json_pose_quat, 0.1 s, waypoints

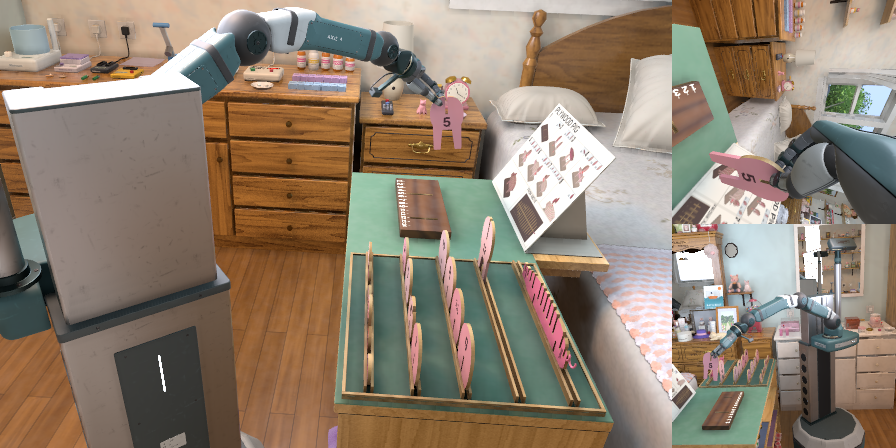R 118 -829 318, -46 -59 -66, 76 -65 5, 1, tips 15 39 124, 21 55 125, 4 55 125. Base. Camera -871 143 706, 72 -49 -49, -55 -84 3
{"arm": {"position": [0.118, -0.829, 0.318], "rotation": [0.192, 0.833, 0.370, -0.364], "gripper": 0.001, "thumb": [0.015, 0.039, 0.124], "index": [0.021, 0.055, 0.125], "middle": [0.004, 0.055, 0.125]}, "base": [0.000, 0.000, 0.000]}

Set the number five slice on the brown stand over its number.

{"arm": {"rotation": [0.189, 0.835, 0.367, -0.363], "gripper": 0.000, "thumb": [0.015, 0.053, 0.119], "index": [0.020, 0.046, 0.121], "middle": [0.004, 0.049, 0.122]}, "base": [-0.043, -0.002, 0.118]}
